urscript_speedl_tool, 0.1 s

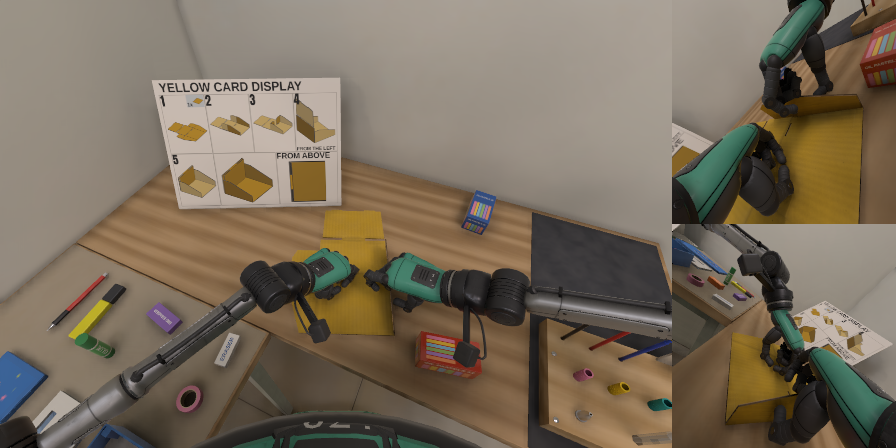R 90 537 260, -33 92 20, -81 -38 45, 22, tips 15 18 107, 17 67 107, 6 44 74, -10 40 66, -21 39 60. L 11 575 293, 16 98 14, -74 21 -64, 0, tips 17 -38 106, 19 -56 108, 6 -43 75, -10 -40 66, -21 -39 60. Base. Head 0 49. Camera 575, 0 78 63, 100 0 0

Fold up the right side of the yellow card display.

speedl(in_tool([0.029, 0.035, 0.048, -0.25, -0.01, -0.02]), a=5) # right
rq_move(205) # right
set_thumb([0.000, 0.024, -0.005]) # right
set_index([0.000, 0.000, 0.000]) # right
set_middle([0.000, 0.000, 0.000]) # right
set_ring([0.000, 0.000, 0.000]) # right
set_little([0.000, 0.000, 0.000]) # right
speedl(in_tool([0.000, 0.000, 0.000, 0.00, 0.00, 0.00]), a=5) # left
rq_move(252) # left
set_thumb([0.000, 0.000, 0.000]) # left
set_index([0.000, 0.000, 0.000]) # left
set_middle([0.000, 0.000, 0.000]) # left
set_ring([0.000, 0.000, 0.000]) # left
set_little([0.000, 0.000, 0.000]) # left
set_base([0.000, 0.000, 0.00])
set_head([0.00, 0.00])
